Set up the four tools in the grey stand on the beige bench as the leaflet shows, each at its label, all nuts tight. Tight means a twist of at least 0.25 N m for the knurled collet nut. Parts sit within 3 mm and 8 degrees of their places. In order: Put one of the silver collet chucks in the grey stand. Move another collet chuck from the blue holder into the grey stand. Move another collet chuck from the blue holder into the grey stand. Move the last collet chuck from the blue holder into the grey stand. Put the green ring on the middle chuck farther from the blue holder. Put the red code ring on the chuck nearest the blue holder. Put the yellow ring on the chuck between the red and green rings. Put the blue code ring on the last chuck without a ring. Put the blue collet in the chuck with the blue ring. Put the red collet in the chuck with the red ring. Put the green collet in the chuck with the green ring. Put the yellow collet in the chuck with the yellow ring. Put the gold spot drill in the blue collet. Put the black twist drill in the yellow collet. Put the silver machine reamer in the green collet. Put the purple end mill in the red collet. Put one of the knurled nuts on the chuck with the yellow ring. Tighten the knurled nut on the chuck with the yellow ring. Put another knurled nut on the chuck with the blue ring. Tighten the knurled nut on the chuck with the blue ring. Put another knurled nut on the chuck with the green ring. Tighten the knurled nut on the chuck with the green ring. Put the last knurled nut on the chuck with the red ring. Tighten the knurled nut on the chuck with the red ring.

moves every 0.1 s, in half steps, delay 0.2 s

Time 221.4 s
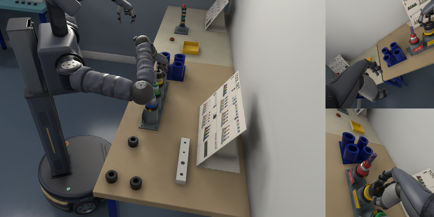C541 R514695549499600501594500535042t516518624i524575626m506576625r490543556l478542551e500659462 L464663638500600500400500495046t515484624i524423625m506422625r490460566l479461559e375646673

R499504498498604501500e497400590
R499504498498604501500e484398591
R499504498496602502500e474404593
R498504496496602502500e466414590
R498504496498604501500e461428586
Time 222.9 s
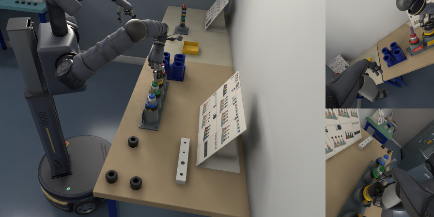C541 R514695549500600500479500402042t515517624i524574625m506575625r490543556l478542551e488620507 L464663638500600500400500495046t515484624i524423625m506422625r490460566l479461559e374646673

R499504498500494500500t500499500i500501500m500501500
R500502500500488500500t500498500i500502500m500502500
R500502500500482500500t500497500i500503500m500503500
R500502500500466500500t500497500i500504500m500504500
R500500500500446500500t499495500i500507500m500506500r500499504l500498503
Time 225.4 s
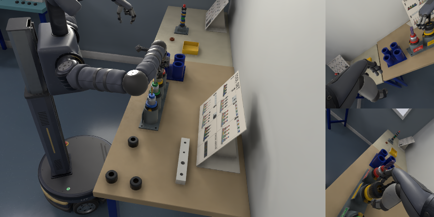C541 R514695549500600500503500600057t515511624i524583625m506583625r490540566l478539560e494651450 L464663637500600500400500495046t515484624i524423625m506422625r490460566l479461559e374646673

R498500501500398500500
R501500502500398500500
R501500502500398500500e523500592
R500500500499398498500e518482599
R498500501497398499500
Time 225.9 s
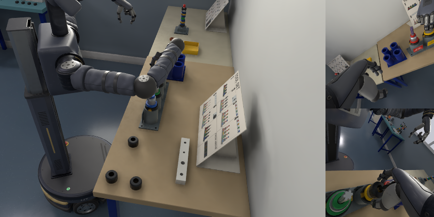C541 R514695549500600501416499554057t515511624i524583625m506583625r490540566l478539560e502658470 L464663638500600500400500495046t515484624i524423625m506422625r490460566l479461559e374646673

R498500501497398499500e504482595
R501500502499400498500e495452581
R502500499498408496500e486420573
R501498497496424497500e479422556
R501498497497446499500e480440540
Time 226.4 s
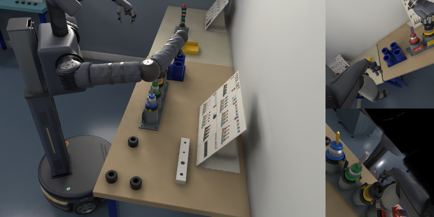C541 R514695549499600501406500465057t515511624i524583625m506583625r490540566l478539560e502648492 L464663638500600500400500495046t515484624i524423625m506422625r490460566l479461559e374646673

R502500499499472498500
hold
hold
hold
R498500501500502500500t500505500i500495500m500495500
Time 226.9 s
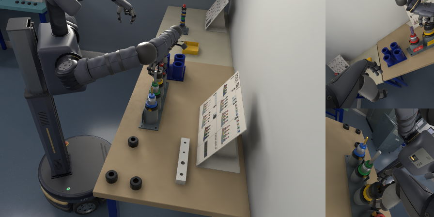C541 R514695549500600500418500442057t515511624i524583625m506583625r490540566l478539560e499640497 L464663638500600500400500495046t515484624i524423625m506422625r490460566l479461559e374646673

R498500501500506500500
R500500500500508500500t500505500i500495500m500495500
R502500499500510500500t500504500i500495500m500495500
R501500497500512500500t500499500i500495500m500495500
R499500498500518500500i500495500m500498500
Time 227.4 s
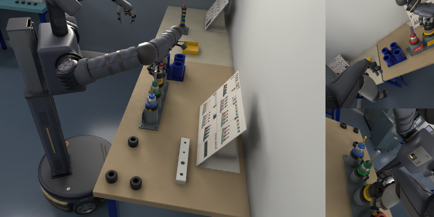C541 R514695549500600500415500447046t515515625i524577625m506577625r490540566l478539560e499641497 L464663638500600500400500495046t515484624i524423625m506422625r490460566l479461559e374646673

R500500500500534500500t501508499i499497499m500497499r500500499l501500499
R500500500500554500500t502519497i499494499m500494498r500500497l501500497e502498470
R500500500500576500500t503526495i498491498m500490497
R500498500502592499500t503524495i499490498r500500497l501500497e501492428
R499500498502600499500t502524495i498488498m499488497r500500497l501500497
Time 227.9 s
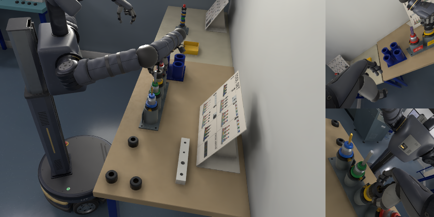C541 R514695549500600499401500486043t515517624i524575625m506575625r490540564l479539557e500641489 L464664638500600500400500495046t515484624i524423625m506422625r490460566l479461559e374646673

R499500498500602500500i498487498e498522400
R500498500500602500500r500500497l500500498
R502498499502602499500r500501497l500500498
R501498497502602499500e468476413
R501498497502600499500r500501498l500501498
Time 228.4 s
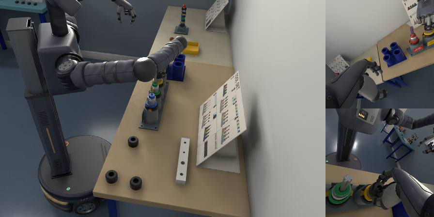C541 R514695549500600499432501573042t515518624i524575626m505575625r490540560l479539554e498642465 L464663638500600500400500495046t515484624i524423625m506422625r490460566l479461559e374646673

R502500499502598499500e460450444
R502500499501594497500
R501498497499586498500r500501499l500501499
R500498500500576500500e452402520
R500500500499572498500
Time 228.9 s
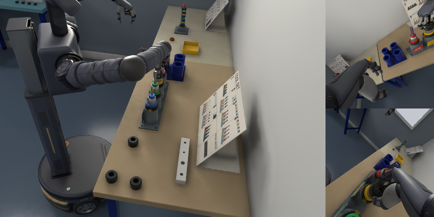C541 R514695549499600500521500598042t515518624i524575626m505575625r490541557l478541552e487627452 L464663638500600500400500495046t515484624i524423625m506422625r490460566l479461559e374646673

R499498498499564498500r499501499l500501499
R499498498497556499500e453424561
R501498497498552501500e473458543
R500498496500552500500e487478532
R501500497499564498500e504496525
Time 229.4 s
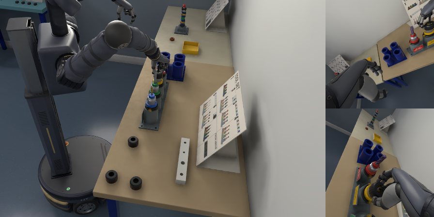C541 R514695549500600500566500575042t514518624i524575626m505575626r490542556l478542551e475604467 L464664638500600500400500495046t515484624i524423625m506422625r490460566l479461559e374646673

R499500498497576499500e521514523
R500498500498586501500e537528528
R500498500500596500500e547538543
R499498498500600500500
R499498498498602501500
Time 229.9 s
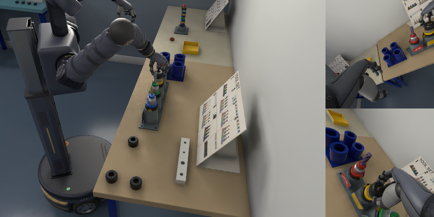C541 R515695549500600500599500511042t515518624i524575626m505575626r490542556l478542551e481609475 L464663638500600500400500495046t515484624i524423625m506422625r490460566l479461559e374646673

R497498499498602501500t500523494m501488496r500501500e509508588
R498498501500602500500e533544564
R499498498500600500500e541560553
R499498498498600501500
R497498499498602501500
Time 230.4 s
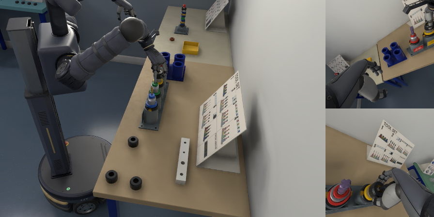C541 R515695549500600500566500425042t514517624i524575626m507575625r490543556l478542551e488616494 L464664638500600500400500495046t515484624i524423625m506422625r490460566l479461559e375646673

R497498499500602500500
R497498499500588500500
R497498499501568502500e495504525
R497496499503544501500e482482525
R497496499502518499500
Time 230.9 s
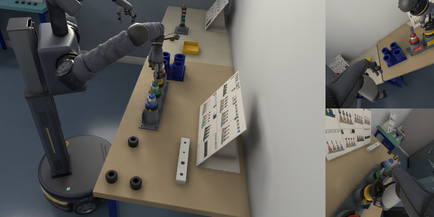C541 R515696549499600500487499401042t514517624i524574626m507575625r490543556l478542551e490623506 L464663637500600500400500495046t515484624i524423625m506422625r490460566l479461559e374646673

hold
hold
R498496501500496500500t501518497i499491498m500491498
R498496501500490500500t500506499i500497499m500497499
R498496501500486500500t500499500i500501500m500501500
